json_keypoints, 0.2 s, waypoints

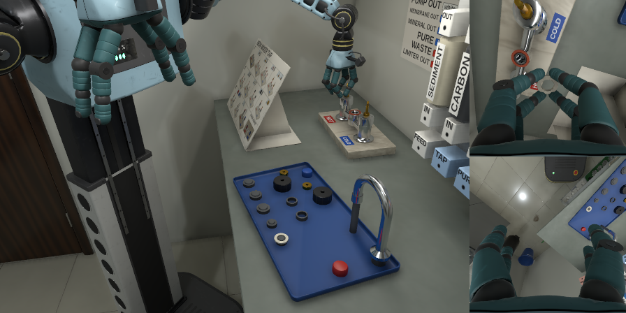R 366 -187 445, 0 0 -100, 0 100 0, 112, tips 19 -66 131, 19 66 131, -19 66 131, -19 -66 131. L 299 594 166, 0 -1 -100, -45 -89 1, 5, tips 19 9 130, 19 -12 130, -19 -10 130, -19 9 130. Base. Camera 717 -435 586, -56 66 -51, 79 61 -7
{"right": {"points": [365.7, -186.7, 564.9, 365.6, -252.5, 444.8, 365.6, -120.8, 444.9], "thumb": [18.6, -65.9, 131.2], "index": [18.6, 65.7, 131.2], "middle": [-18.6, 65.7, 131.2], "ring": [-18.6, -65.7, 131.2]}, "left": {"points": [299.6, 595.6, 285.8, 293.8, 583.3, 165.9, 305.1, 605.6, 165.7], "thumb": [19.4, 9.4, 130.0], "index": [18.6, -11.8, 129.9], "middle": [-18.6, -9.8, 129.9], "ring": [-18.6, 9.3, 130.1]}, "base": [0.0, 0.0, 0.000]}

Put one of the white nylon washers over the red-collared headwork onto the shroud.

{"right": {"points": [366.0, -186.6, 564.6, 365.8, -252.4, 444.6, 365.7, -120.7, 444.7]}, "left": {"points": [289.9, 671.3, 295.7, 285.1, 662.4, 175.7, 294.2, 680.2, 175.7], "thumb": [18.4, 5.4, 129.1], "index": [18.6, -5.9, 127.9], "middle": [-18.6, -2.7, 127.3], "ring": [-18.6, 2.8, 127.4]}}
